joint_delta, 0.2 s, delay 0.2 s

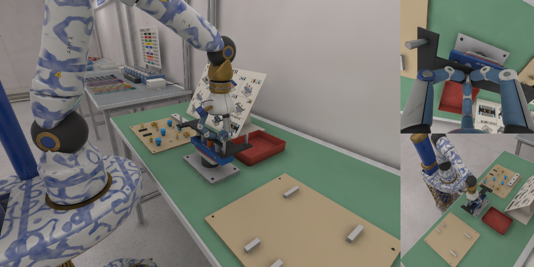R joints 30 15 17 111 -5 55 -91, 447 -107 975, -1 0 -100, 18 98 0, 13, tips 0 -14 132, 13 7 132, -13 7 132. Torso joints 505. Base. Camera 92 -544 1269, 49 75 -44, 83 -56 -1

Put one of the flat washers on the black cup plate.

R495501502499499500506504t500497500i501500500m499500500 B500500500
